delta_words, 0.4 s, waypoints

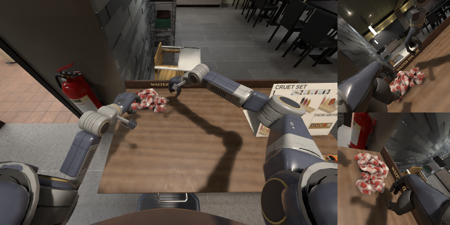R 34 517 511, -4 100 5, -61 -7 79, 26, tips 15 27 125, 24 68 125, 6 67 126, -10 40 67, -21 39 60. L -161 470 373, 13 90 41, -27 43 -86, 35, tips 15 -22 124, 24 -71 125, 6 -72 125, -10 -40 66, -21 -39 60. Base. Head 0 54. Camera 1452, 0 81 58, 100 0 0

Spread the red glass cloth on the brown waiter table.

R left 56 down 57 away 65 tipnear 3 ccw 5 tipright 3 open 1t500500500i500500500m500500500r500500500l500500500 L left 1 open 1t500500500i500500500m500499500r500500499l500500500 B500500500
